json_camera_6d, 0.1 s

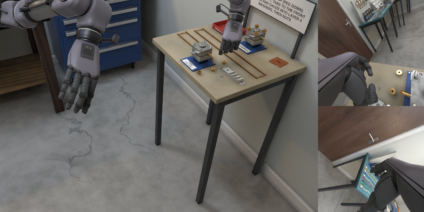R -211 -27 786, -46 80 39, 33 56 -76, 96, tips 15 -12 123, 26 105 124, 5 106 125, -16 106 122, -40 102 103. L 276 -232 1311, -12 73 67, 24 -64 73, 9, tips 15 -29 108, 22 -64 110, 5 -44 74, -11 -40 66, -27 -38 59. Base. Camera 797, 3 -75 -66
{"right": {"position": [-0.211, -0.027, 0.786], "rotation": [0.824, 0.221, 0.522, 0.332, 0.557, -0.761], "gripper": 0.096, "thumb": [0.015, -0.012, 0.123], "index": [0.026, 0.105, 0.124], "middle": [0.005, 0.106, 0.125], "ring": [-0.016, 0.106, 0.122], "little": [-0.040, 0.102, 0.103]}, "left": {"position": [0.276, -0.232, 1.311], "rotation": [-0.964, -0.246, 0.096, 0.236, -0.637, 0.734], "gripper": 0.009, "thumb": [0.015, -0.029, 0.108], "index": [0.022, -0.064, 0.110], "middle": [0.005, -0.044, 0.074], "ring": [-0.011, -0.040, 0.066], "little": [-0.027, -0.038, 0.059]}, "base": [0.000, 0.000, 0.000]}

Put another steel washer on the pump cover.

{"right": {"position": [-0.211, -0.027, 0.786], "rotation": [0.824, 0.221, 0.522, 0.332, 0.558, -0.761], "gripper": 0.096, "thumb": [0.015, -0.012, 0.123], "index": [0.026, 0.105, 0.124], "middle": [0.005, 0.106, 0.125], "ring": [-0.016, 0.106, 0.122], "little": [-0.040, 0.102, 0.103]}, "left": {"position": [0.297, -0.195, 1.315], "rotation": [-0.993, -0.115, 0.034, 0.100, -0.638, 0.764], "gripper": 0.010, "thumb": [0.016, -0.029, 0.109], "index": [0.022, -0.064, 0.110], "middle": [0.005, -0.043, 0.074], "ring": [-0.012, -0.040, 0.066], "little": [-0.027, -0.037, 0.059]}, "base": [0.000, 0.000, 0.000]}
